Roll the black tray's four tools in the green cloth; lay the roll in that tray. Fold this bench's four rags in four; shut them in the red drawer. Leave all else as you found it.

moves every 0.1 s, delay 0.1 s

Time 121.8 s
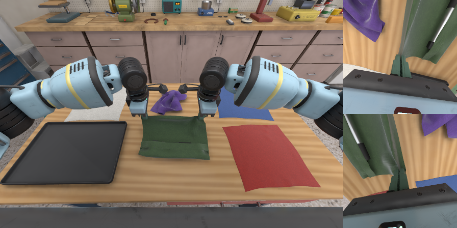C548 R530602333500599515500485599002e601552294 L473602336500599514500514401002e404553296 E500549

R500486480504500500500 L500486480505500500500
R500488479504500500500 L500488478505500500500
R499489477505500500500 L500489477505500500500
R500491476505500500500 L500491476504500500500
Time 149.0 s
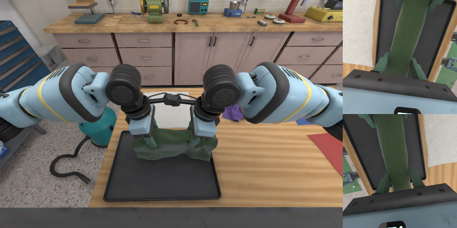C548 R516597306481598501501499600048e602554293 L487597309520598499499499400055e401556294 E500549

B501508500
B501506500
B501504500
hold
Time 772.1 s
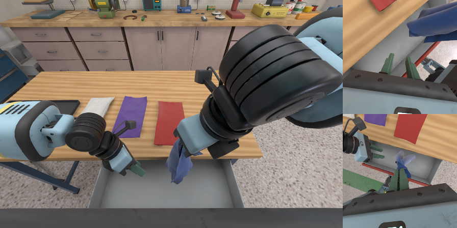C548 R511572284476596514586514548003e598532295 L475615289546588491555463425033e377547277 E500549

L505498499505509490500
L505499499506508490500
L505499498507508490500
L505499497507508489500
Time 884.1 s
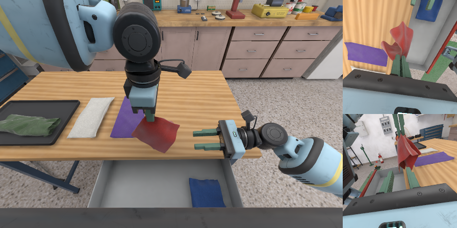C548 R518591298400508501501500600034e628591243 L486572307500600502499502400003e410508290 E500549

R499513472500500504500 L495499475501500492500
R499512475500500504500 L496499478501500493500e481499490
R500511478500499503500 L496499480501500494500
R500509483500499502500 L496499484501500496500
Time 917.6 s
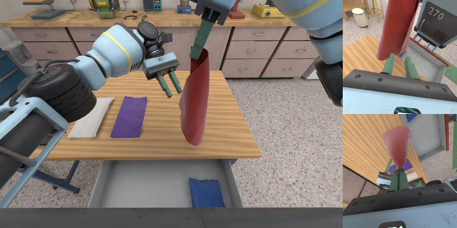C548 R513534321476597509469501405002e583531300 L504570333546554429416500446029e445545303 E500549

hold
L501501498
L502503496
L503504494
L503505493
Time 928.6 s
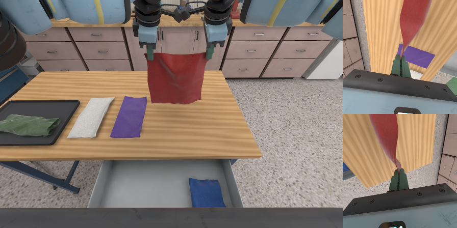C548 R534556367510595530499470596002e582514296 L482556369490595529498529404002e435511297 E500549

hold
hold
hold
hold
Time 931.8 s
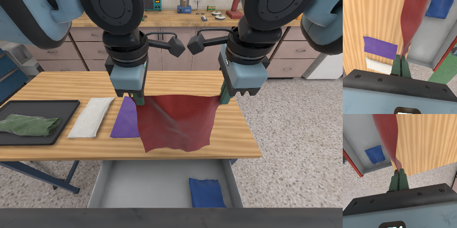C548 R534560311505599514500486599002e606509283 L481560313495599515499515401002e409502286 E500549

R500517506496500500500 L500516506496499500500
R500518508496500500500 L500517508496499500500
R500516511495500500500e496507506 L500516511495500500500
R500514514494500500500 L500515514494500500500
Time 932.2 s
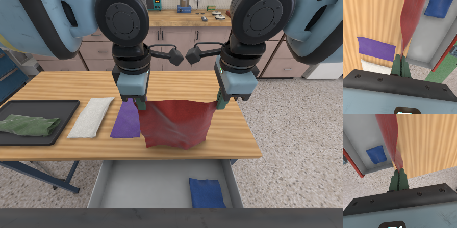C548 R534568315505600506500494600002e605514286 L481568317495600507500507400002e410507290 E500549

R500514517494501500500 L500514517494500500500
R501515518495500500500 L500514518495500500500
R501514518496500500500 L500514518496500500500
R500514517497500500500 L500514517497500500500e508510507
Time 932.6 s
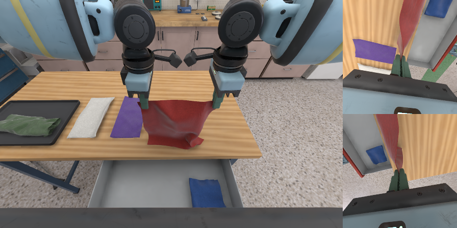C548 R534574321505600499500501600002e602518289 L481574324495600500499500400002e413513293 E500549

R500514517497500500500 L500514517497500500500e509508506
R500514517498500500500 L500514517
R501515516498500500500 L500515517498500500500
R500513517499500500500e492505505 L501513517
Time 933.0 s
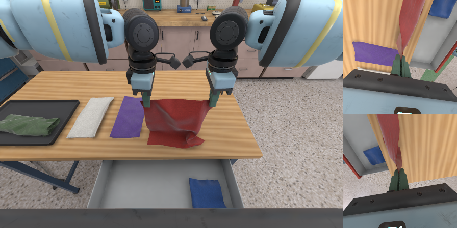C548 R534580329505600495500505600002e598522292 L481580332495600496499496400002e417516296 E500549

R500514517e491504505 L500514516
R500513517 L500513517
R501515516 L500515517
R500515517 L501515518
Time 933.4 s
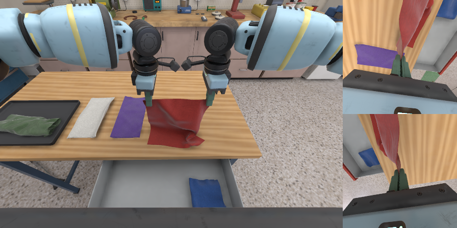C548 R534586336505600495500505600002e595526295 L481586338495600495499495400002e421521299 E500549

R500514518 L500514518
R500514517 L500514517
R500513516500500500500 L500513515
R500512514 L500511514
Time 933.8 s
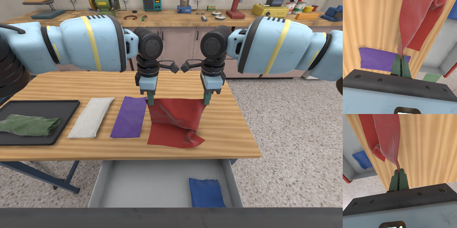C548 R534592343505600495500505600002e591530297 L481592346495600495499495400002e424527301 E500549

R501508511 L500508511
R501506507 L500506508
R500503504 L500504504
R500501501
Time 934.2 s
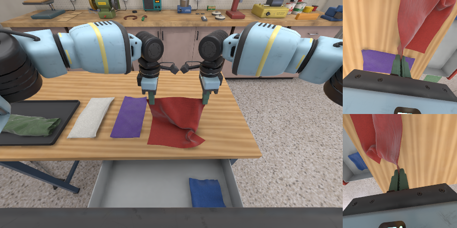C548 R534595347505600495500505600002e589532298 L481595349495600496499496400002e427529301 E500549

R500500500
hold
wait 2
R500496497 L500495496
R500491493501500499500 L500491492501500500500
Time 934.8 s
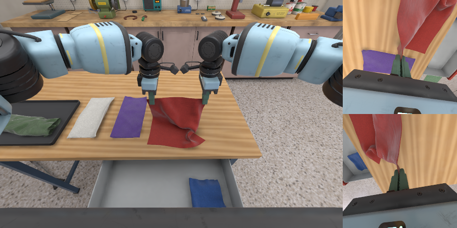C548 R534594347505600495500505600002e589532298 L481594349495600496499496400002e426529301 E500549

R500486489502501499500 L500486489502500500500
R500483485503501499500e510485494 L500484486502499501500e493484495
R500481483503500499500 L500481484503500501500
R500480482503500499500 L500480482503500501500
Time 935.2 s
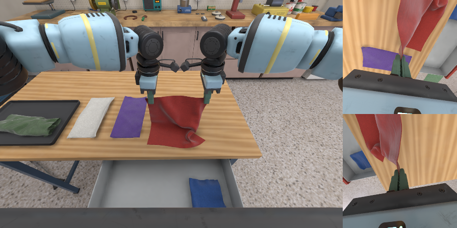C548 R534587341507600500501500600002e593526296 L481587343494600500500500400002e422522299 E500549

R500480482503500499500 L500480481503500501500
R500479481504500499500 L500479480503500501500
R500480481503500499500 L500480481503500501500
R500480481503500499500 L500480481503500501500e494483492
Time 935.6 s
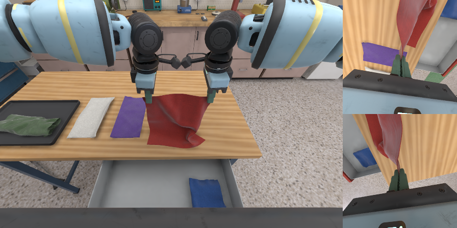C548 R534579332508600505500495600002e598520292 L481578335492600505500505400002e418516296 E500549

R499479480503500498500 L500479480503500501500e494480490
R499477479504500498500e505480490 L500477479503500502500
R500477478504500499500 L500477478504500502500
R500478477503500499500 L500478477504500502500
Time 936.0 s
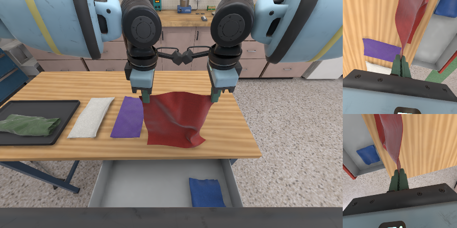C548 R534570324510599511500489599002e600514289 L481569326490599511499511401002e416507292 E500549

R500483477502500498500 L500484477503500501500
R499485478503500499500 L500486477502500501500
R499491477 L499491477
R500496476 L500496476
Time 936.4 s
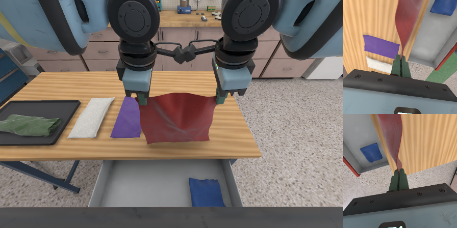C548 R534564314512598515500485599002e603510286 L481564316488598514499514401002e413502288 E500549

R500499474 L500499474
R499500473e503492494 L500500473e497493493
R499500473 L500500473
R500500473 L500500473
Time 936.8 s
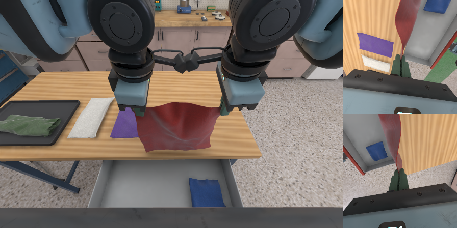C548 R534563300512598514500485599002e604506283 L481563302488598514499514401002e412499286 E500549

R500499478 L500499478
R499500484 L500500484
R499502491 L500502491
R499504496 L500504496
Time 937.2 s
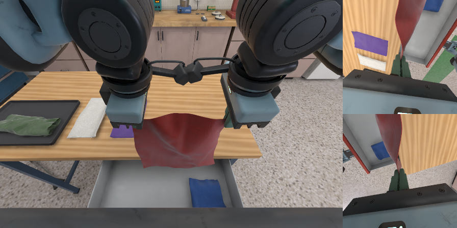C548 R534563294512598514500486599002e605505282 L481563296488598514499514401002e411498285 E500549

R500508499499500500500 L500508498499500500500
R500513500 L500513499
R500518500499500500500 L500517500498500500500e502505504
R500520499498500500500 L500519500
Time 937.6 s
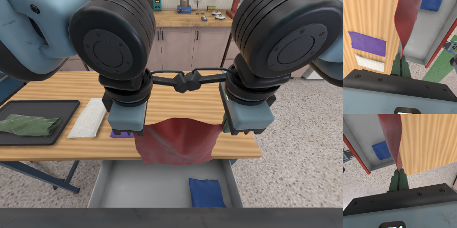C548 R534568294512598513500487599002e605508283 L481568296488599512499512401002e412500286 E500549

R500520500498500500500e499508505 L500520499498500500500
R500518500498500500500e498506504 L500519499
R500516500 L500516500499500500500
R500512499 L500512499499500500500
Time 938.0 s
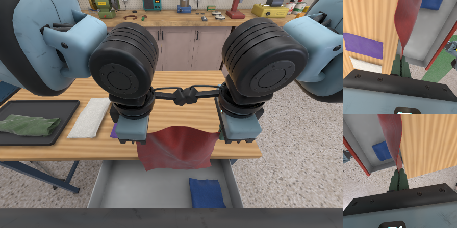C548 R534577293512599510500490599002e604511285 L481576296488599510499510401002e413503288 E500549

R500507499
R500502500 L500501500
L500500500
hold
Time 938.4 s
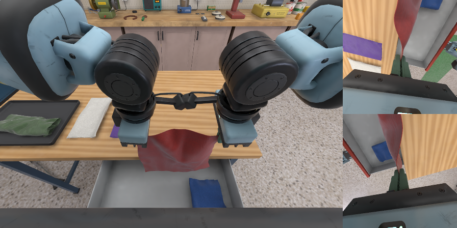C548 R534578293512599510500490599002e604512286 L481577296488599510499510400002e413504289 E500549

hold
hold
hold
hold
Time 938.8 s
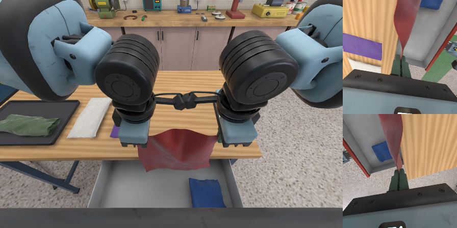C548 R534578293512599510500490599002e604512286 L481577296488599510499510400002e413504289 E500549

hold
hold
hold
hold
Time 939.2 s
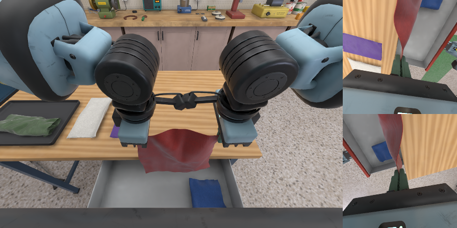C548 R534578293512599510500490599002e604512286 L481577296488599510499510400002e413504289 E500549

hold
hold
hold
hold
hold
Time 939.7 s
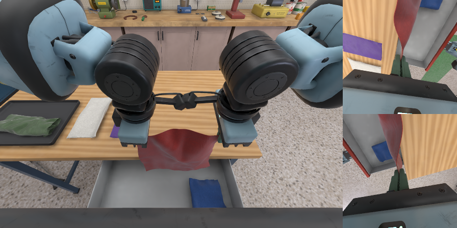C548 R534578293512599510500490599002e604512286 L481577296488599510499510400002e413504289 E500549

hold
hold
hold
hold
R500501502499500500500 L500501502499500499500
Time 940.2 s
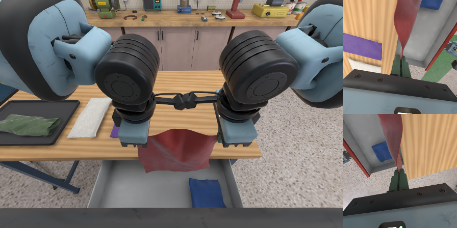C548 R534578293512599510500490599002e604512286 L481577296488599510499510400002e413504289 E500549

R501502504499500501500 L500501504
R501502506498500502500 L499502506499500498500
R501502507 L499503507499500498500
R501503508499501502500 L499504508498500498500
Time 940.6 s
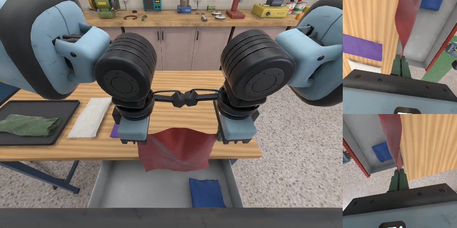C548 R534578296510599508500492600002e605514286 L481578298490599508499508400002e411506289 E500549

R501503508498501503500 L499503509498500497500
R501503508498500503500 L500503508498500497500
R501503507499500502500 L500503507499500498500
R501502506499500501500 L500502506499500499500
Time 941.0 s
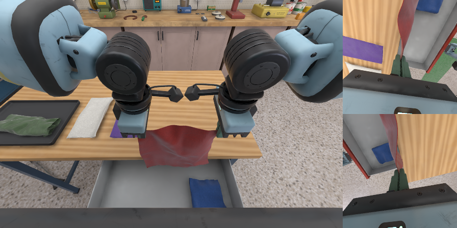C548 R535580299506600505501495600002e607516285 L480580302494600505499505400002e409509290 E500549

R500501504499500501500 L499501504499500499500
R500501502 L500501502
hold
L500500500
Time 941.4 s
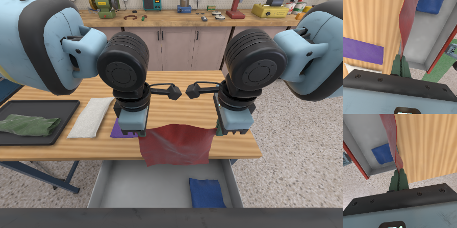C548 R535580300505600505501495600002e608517286 L480580302495600505499504400002e409510290 E500549

hold
hold
hold
hold
hold
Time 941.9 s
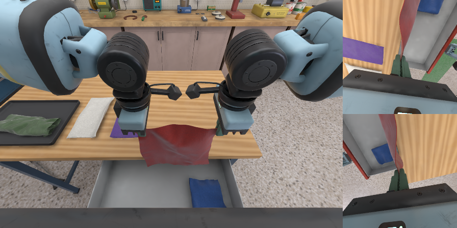C548 R535580300505600505501495600002e608517286 L480580302495600505499505400002e408510290 E500549

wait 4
R500502504499500500500 L500502504
R501504508499500501500 L500504508499500499500
R501506511499500501500 L499507511
R501507514499500501500 L499508514499500499500
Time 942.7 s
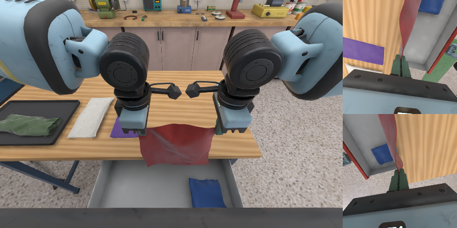C548 R535581302505600504501496600002e608519286 L480581305496600504499504400002e408512291 E500549

R501509517498500501500 L499508517499499499500e501506503
R501510518 L499509518498499499500e502505503
R501510519499500501500e496506504 L499509519
R501510519498500501500e495504504 L500509519499500499500
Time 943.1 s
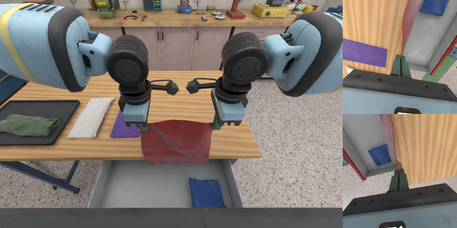C548 R535585309503600501501499600002e607522288 L480585312497600501500501400002e409514292 E500549

R500508519e496505504 L500508519499500499500
R500508518499500500500e494505505 L500509518498500500500
R500509519498500500500 L500509519
R501508520 L500508520499500500500
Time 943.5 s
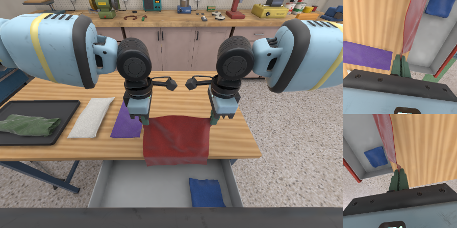C548 R535589319503600498501502600002e604525290 L480590321497600499500499400002e411518295 E500549

R500507520499500500500 L501507521498500500500
R500508520498500500500 L501508520
R500508520498500500500 L500507520499500500500
R501507521 L500507521499500500500
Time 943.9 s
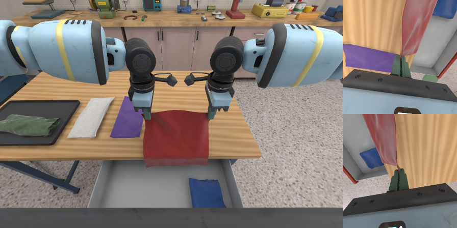C548 R535592327503600496501504600002e601528293 L480592329497600497500497400002e414523297 E500549

R501505520499500500500 L500505521499500500500
R500504520 L500504521
R500503520 L500503521
R500502521 L500503521e512504504
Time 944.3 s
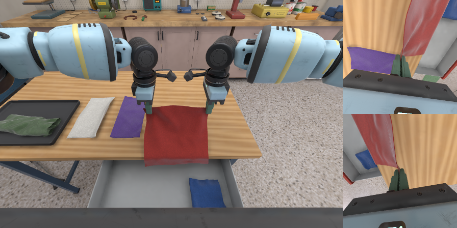C548 R535595336503600494500506600002e597531295 L480594338497600495500495400002e419527299 E500549

R500501522 L500502522e513504504
R500502522 L500501523e514505504
R501502522 L500501523e514507504
R501502521 L500501522e515506504
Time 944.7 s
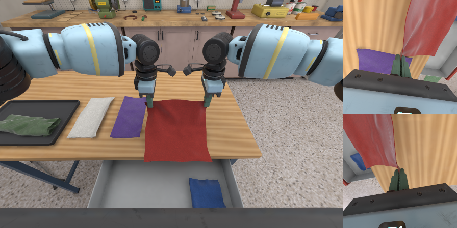C548 R535595345502600495500505600002e591532298 L480595348497600495500495400002e425529301 E500549

R500501519 L500502519
R500500517e485499505 L500500517
R500500513e489500503 L501500513
R500500509500500500500e491501503 L500501509
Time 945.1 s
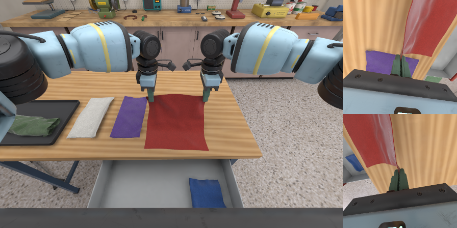C548 R535595354503600495501505600002e586533300 L480595356497600495500495400002e430531302 E500549

R500501505 L500501505
L500500502
hold
hold
